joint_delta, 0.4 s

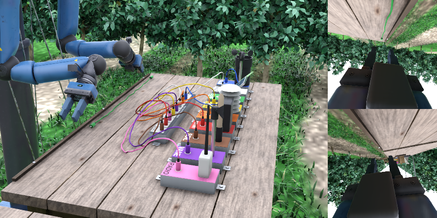R joints -16 -14 113 -56 -112 -86, 325 -325 104, -6 -82 -58, 100 -7 -1, 36. L joints -16 -17 115 -56 -108 -88, 321 327 105, 0 82 -57, -100 0 0, 36. Torso joints 736. Base. Camera 971 -1437 582, -26 90 -34, 96 29 1

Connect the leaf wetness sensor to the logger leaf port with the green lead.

R499501499500500500500 L501500500500501500500 B499593501
